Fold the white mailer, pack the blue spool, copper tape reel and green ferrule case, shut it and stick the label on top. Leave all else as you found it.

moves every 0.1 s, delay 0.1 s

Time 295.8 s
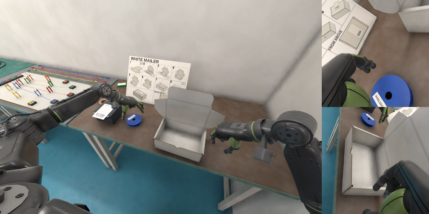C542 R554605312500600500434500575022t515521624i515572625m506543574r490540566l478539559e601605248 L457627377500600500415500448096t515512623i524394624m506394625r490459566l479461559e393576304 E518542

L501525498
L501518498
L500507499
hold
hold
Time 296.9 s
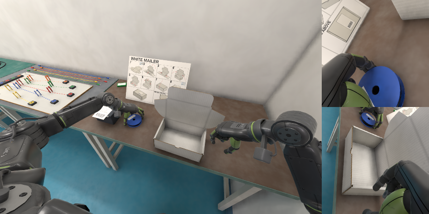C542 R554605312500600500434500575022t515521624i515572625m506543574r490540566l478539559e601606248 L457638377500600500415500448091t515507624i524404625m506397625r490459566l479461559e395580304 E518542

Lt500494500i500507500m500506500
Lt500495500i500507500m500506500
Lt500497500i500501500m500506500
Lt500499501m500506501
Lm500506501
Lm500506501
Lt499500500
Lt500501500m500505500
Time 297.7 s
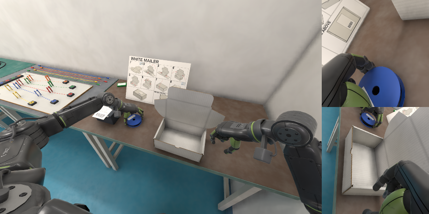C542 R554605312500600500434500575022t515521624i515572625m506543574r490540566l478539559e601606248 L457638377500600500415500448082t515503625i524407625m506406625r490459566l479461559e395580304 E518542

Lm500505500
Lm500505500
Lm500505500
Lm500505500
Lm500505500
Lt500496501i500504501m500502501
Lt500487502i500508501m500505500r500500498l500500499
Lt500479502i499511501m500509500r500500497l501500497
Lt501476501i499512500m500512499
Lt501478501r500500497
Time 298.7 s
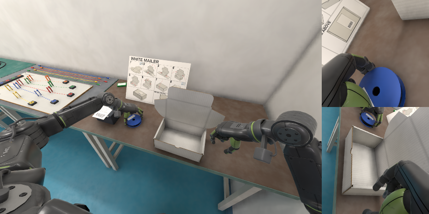C542 R554605312500600500434500575022t515521624i515572625m506543574r490540566l478539559e601606248 L456638377500600500415500448078t515503625i524410625m506410625r490459564l479461558e395580304 E518542

Li499512500r500500497l500500498
Ll500500498
Lr499500497l500500498
Ll500499498
Lr500499497l500499498
L501497499
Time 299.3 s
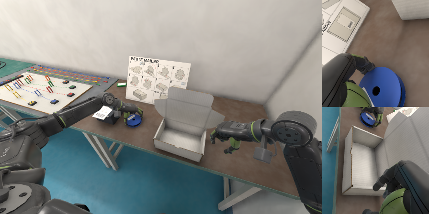C542 R554605312500600500434500575022t515521624i515572625m506543574r490540566l478539559e601606248 L456638377500600501415501448076t515502625i524410625m506410625r490459559l479460553e395580304 E518542

L501481499r500499498l500499498
L501461499
L503446496
L507443489500501500500r500499499l500499499
L514453474500502501500
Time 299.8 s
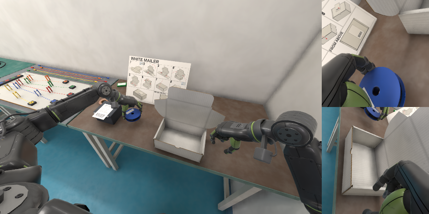C542 R554605311500600500434500575022t515521624i515572625m506543574r490540566l478539559e601606247 L457621376500600500415500448076t515502625i524410625m506411625r490459557l478459551e393575304 E518542

L521467459500502500500
L527482451499503500500
L532493450499503500500
L540498455499503500500e504500505
L547498464500503500500e515507515
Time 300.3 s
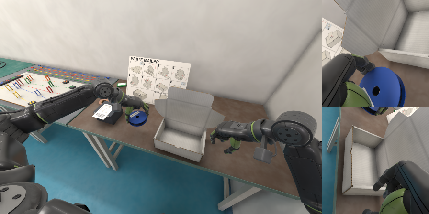C542 R554605312500600500434500575022t515521624i515572625m506543574r490540566l478539559e601606248 L471610354499600500412499452076t515502625i524410625m506411625r490458556l478458551e388569301 E518542

L554498476500504499500e529514525
L558500485499504499500
L558501492499503500500
L554501495500502500500
L544499496501502500500
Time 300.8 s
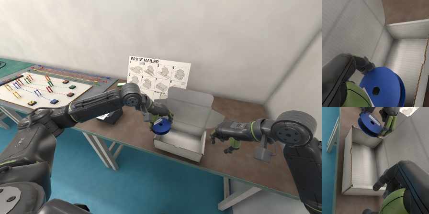C542 R554605312500600500434500575022t515521624i515572625m506543574r490540566l478539559e601605248 L500611344499600499410499457076t515502625i524410625m506411625r490458556l478458551e404576313 E518542

L533499496
L517499498500501499500
hold
L499499499
R499499499
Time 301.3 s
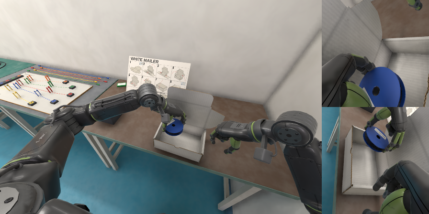C542 R554605311500600500434500575022t515521624i515572625m506543574r490540566l478539559e601606248 L512611343500600499409500459076t515502625i524410625m506411625r490458556l478458551e417579319 E518542

hold
hold
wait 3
L499513499501500500500
L498528499
L498535499
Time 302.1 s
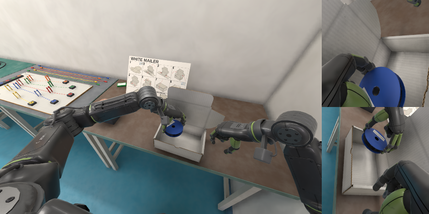C542 R554605311500600500434500575022t515521624i515572625m506543574r490540566l478539559e601606248 L512615343500600500409500459076t515502625i524410625m506411625r490458556l478458551e417580319 E518542

L499533500
L500532499
L500529498
L500523498
L500516499
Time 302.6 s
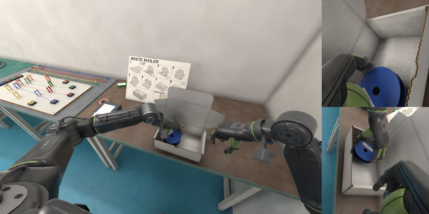C542 R554605311500600500434500575022t515521624i515572625m506543574r490540566l478539559e601606248 L511633343500600500409500459076t515502625i524410625m506411625r490458556l478458551e416588315 E518542

L500512499
L500509499
L500505499
hold
hold
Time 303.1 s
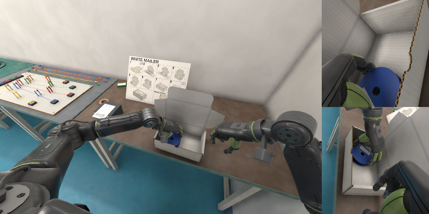C542 R554605312500600500434500575022t515521624i515572625m506543574r490540566l478539559e601606248 L512638344501600501409501459076t515502625i524411625m506411625r490458556l478458551e416591314 E518542

hold
L499501499
L499500499t500484502i500508501m500507500r500499500
L499500499t500495501i500503500m500503500
Lt500501500i500499500m500499500r500501500
Lt500503500i500497500m500497500r500501500
Lt500504500i500495500m500495500
L499499499t500507498i499486499m500482500r500501504l500502504
Lt500507498i499488499m500479500l500501503
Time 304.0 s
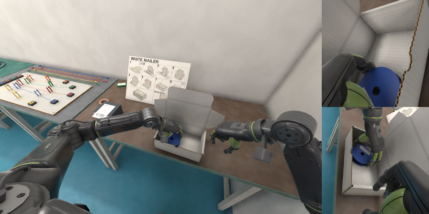C542 R554605312500600500434500575022t515521624i515572625m506543574r490540566l478539559e601606248 L511638344500600501409500459086t515508624i524406625m506408625r490458556l478458551e416591313 E518542

Lt500505499i500493500m500480499r500501507l501502506
Lt500501500i500498500m500492499l501500503
Lm500503500r500500504l500500503
Lm500507501l500500502
Li500499500r500500502
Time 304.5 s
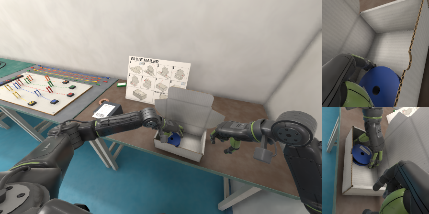C542 R554605312500600500434500575022t515521624i515572625m506543574r490540566l478539559e601606248 L511638344500600500409500459096t515512623i524395625m506389625r491459564l478460557e416591313 E518542

L500496499
L500481499m500502500l500500501e500491505
L500464499m500501500e499483509
L499451500
L495447500500499501500t500496501i500503501m500505500l501501501
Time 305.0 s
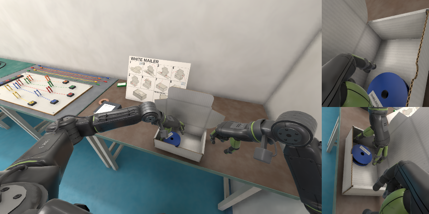C542 R554605312500600500434500575022t515521624i515572625m506543574r490540566l478539559e601606248 L511625343500600500409500459096t515512623i523396625m506394625r491459566l478460559e416585316 E518542

L479456502500494501500t500494502m500503501l501501500
L461470505500489500500t500497501m500504500
L449483508500486500500t500491502i500502501m500503501
L445492510500485500500t500501500i500500499m500501500
L445496515500485500500t500494501i500501500m500502500
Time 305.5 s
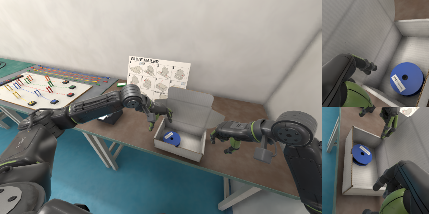C542 R554605311500600500434500575022t515521624i515572625m506543574r490540566l478539559e601606248 L494610346500600501417500444090t515504625i523400626m506399626r491460566l479461559e404577313 E518542

L448496521500484500500t500504499i500499499m500500499l500500501
L452496528499484501500
L456496533500484501500m500499500e483485487
L458496537500484500500m500499500e490489492
L460495540500484500500
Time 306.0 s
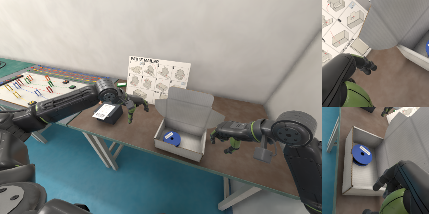C542 R554605312500600500434500575022t515521624i515572625m506543574r490540566l478539559e601606248 L467608361500600500438500422093t515507624i523399625m506399625r491460566l479461560e389569302 E518542

L461496540500485501500
L461495540501485501500
L461495540501484500500
L462495541501484500500
L462495541501484501500
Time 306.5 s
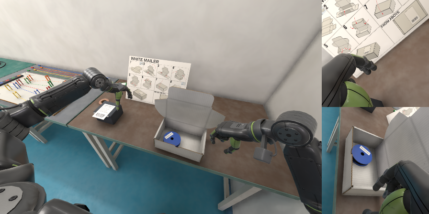C542 R554605312500600500434500575022t515521624i515572625m506543574r490540566l478539559e601606248 L445606384500600500463500407094t515508624i523399625m506399625r491460566l479461560e388568302 E518542

L461495541500484501500
L461495540500484501500
L462495539501485501500
L466495536501486501500e521494519
L470495532501488501500
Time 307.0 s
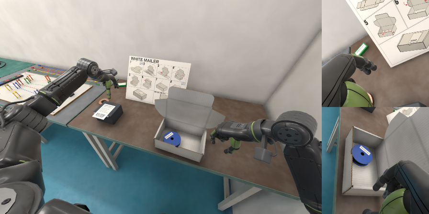C542 R554605311500600500434500575022t515521624i515572625m506543574r490540566l478539559e601606248 L424605406500600499492499400094t515508624i523399625m506399625r491460566l479461560e396568309 E518542

L477495525502491501500
L484496517501493501500
L492497508
hold
L501498499
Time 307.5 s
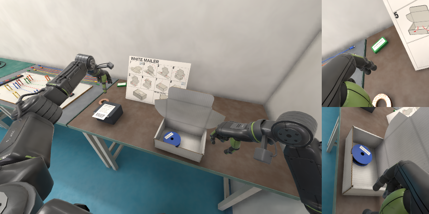C542 R554605311500600500434500575022t515521624i515572625m506543574r490540566l478539559e601606247 L414604416500600500505500400094t515508624i523399625m506399625r491460566l479461560e406565317 E518542

hold
hold
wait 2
L502498498
hold
L502498498
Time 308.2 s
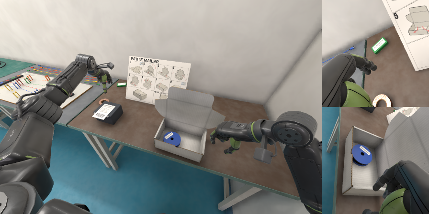C542 R554605311500600500434500575022t515521624i515572625m506543574r490540566l478539559e601606247 L414603416500600500504500400094t515508624i523399625m506399625r491460566l479461560e406565317 E518542

hold
L501498498
hold
B500504500
B500514500
B500528500
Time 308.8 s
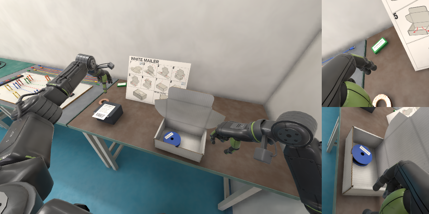C542 R554605312500600500434500575022t515521624i515572625m506543574r490540566l478539559e599606248 L414603416499600500504500400094t515508624i523399625m506399625r491460566l479461560e403565317 E518542

B500537500
B500538501
B500530501
B500515500
hold
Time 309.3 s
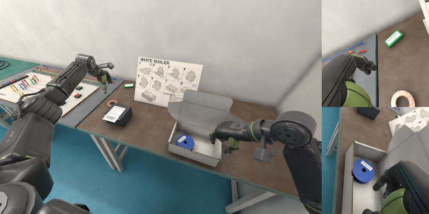C542 R555604311501600500434501575022t515521624i515572625m506543574r490540566l478539559e604606247 L415604416500600500505500400094t515508624i523399625m506399625r491460566l479461560e408565316 E518542

L511492495501500501500
hold
hold
hold
hold
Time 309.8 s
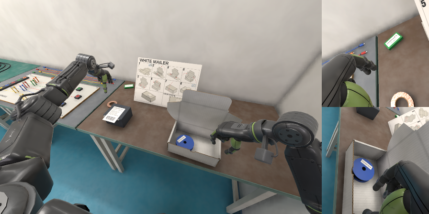C542 R554605312500600500434500575022t515521624i515573625m506543574r490540566l478539559e600606248 L414603416499600500505500400094t515508624i523399625m506399625r491460566l479461560e404565317 E518542

L500499499
hold
hold
L500512498
L498527498
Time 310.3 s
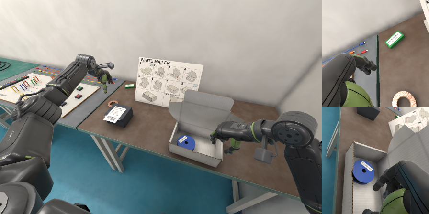C542 R554605311500600500434500575022t515521624i515573625m506543574r490540566l478539559e601606247 L415603416500600500505500400094t515508624i523399625m506399625r491460566l479461560e405565317 E518542

L497534497
L498533497
L499533497
L500532497
L500532498500500500500
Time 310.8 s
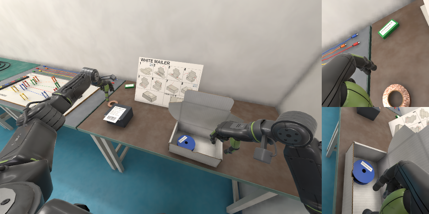C542 R554605311500600500434500575022t515521624i515573625m506543574r490540566l478539559e601606247 L413621415500600500505500400094t515508624i523399625m506399625r491460566l479461560e406572315 E518542

L499532498
R500499499 L500530498
L500525498
L501514498
hold
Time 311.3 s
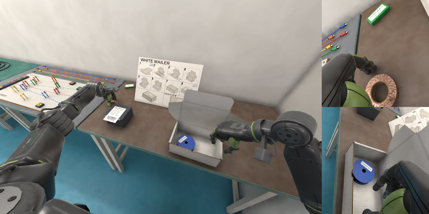C542 R554605311500600500434500575022t515521624i515573625m506543574r490540566l478539559e601606248 L413638416500600501505501400093t515508624i523399625m506400625r491460566l479461560e410579316 E518542

L500503497499500500500
hold
Lm500500501
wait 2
L500500498m500499501
L500498498t500495500i500506500m500506501
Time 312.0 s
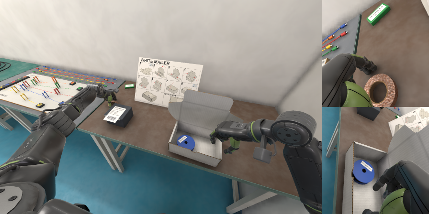C542 R554605312500600500434500575022t515521624i515573625m506543574r490540566l478539559e601606248 L413638416500600502505502400094t515508624i523399625m506399625r491460566l479461560e410579316 E518542

L501498498m500505500
Li500506500
Lt500496500i500506500m500505500
L500498497t500495500i500506500m500505500
Lt500495500i500506500m500506500
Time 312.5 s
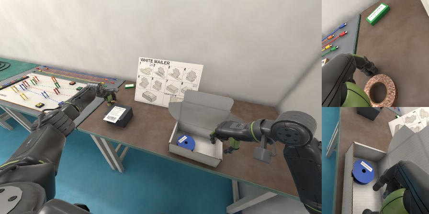C542 R554605311500600500434500575022t515521624i515573625m506543574r490540566l478539559e601606248 L413638416500600501505501400082t515502624i523407625m506403625r491460566l479461560e410579316 E518542

Lt500496500i500506500m500505500
Lt500496500i500506500m500505500
Lt500496500i500506500m500505500
Lt500496500i501500500m500505500
Lt500499500m500505500
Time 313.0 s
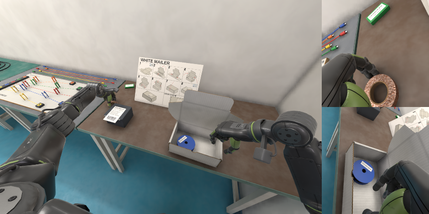C542 R554605311500600500434500575022t515521624i515573625m506543574r490540566l478539559e601606247 L413638415500600500505500400068t515495624i523416625m506410625r491460566l479461560e410579316 E518542

Lt500501500i500498500m500505500
Lm500505500
Lm500505500
Lm500505500
Lt500495500i500503500m500501500l500500499
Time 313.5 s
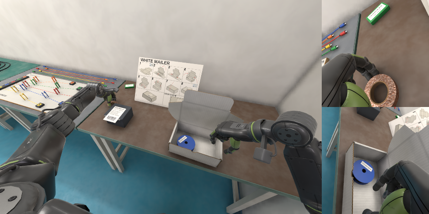C542 R554605311500600500434500575022t515521624i515573625m506543574r490540566l478539559e601606247 L413638415500600500505500400066t515496624i524414625m506416625r491460566l479461560e410579316 E518542

Lt500488500i500506500m500504500r499500498l500500498
Lt501482499i500509500m500507499r499500497l501500497
Lt501483499m500508499
Lt501482499i499510500m500510499r500500497l501499497
Li499511499m500511498r500500497
Ll500500498
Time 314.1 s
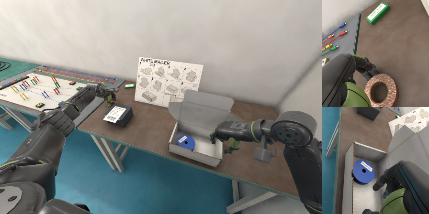C542 R554605311500600500434500575022t515521624i515573625m506543574r490540566l478539559e601606248 L413638415500600500505500400061t515492624i524416625m506417625r490460563l479461557e410579316 E518542

Li499510499r500500497l500500498
hold
Lt501481499r500499497l500499498
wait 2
Lm500509499r500499498l500499498
L500499498
hold
Lr500498499
hold
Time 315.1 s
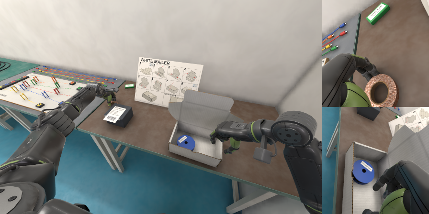C542 R554605311500600500434500575022t515521624i515573625m506543574r490540566l478539559e601606248 L413638415500600500504500400061t515493625i524417625m506418625r490457556l478459551e410579316 E518542

hold
L500480498
L500460498
L501444499e487476500
L506441495500501500500e488477500
L517450484500505500500e482484491
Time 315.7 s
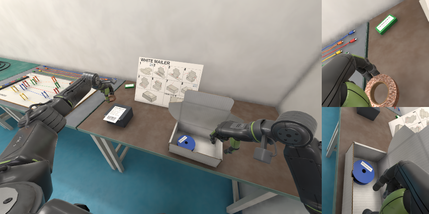C542 R554605311500600500434500575022t515521624i515573625m506543574r490540566l478539559e601606247 L413621415500600500505500400061t515493625i524417625m506418625r490457556l478459551e406573315 E518542

L529465471500509500500
L537481462500512500500
L542493458499514499500
L544499457499515499500
L545499457499514499500
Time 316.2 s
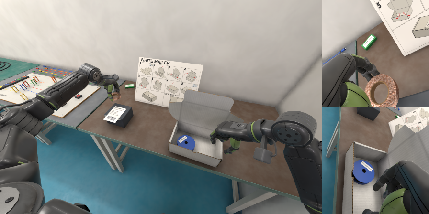C542 R554605311500600500434500575022t515521624i515573625m506543574r490540566l478539559e601606248 L430609398500600500485500401061t515493625i524417625m506418625r490457556l478459551e394569307 E518542

L544499457500514499500
L544499457500515499500
L544499457499515499500
L544499457499514499500
L544499457500514500500e502500502
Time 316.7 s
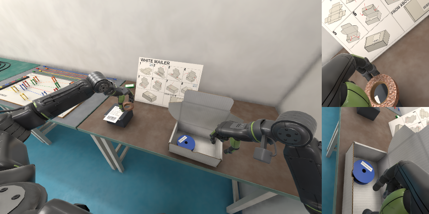C542 R554605312500600500434500575022t515521624i515573625m506543574r490540566l478539559e601606248 L454609376500600500459500409061t515493625i524417625m506418625r490457556l478459551e388569301 E518542

L544498457500514500500
L544498457499514499500
L544499457499515499500
L544499459499515500500
L546498462500514500500
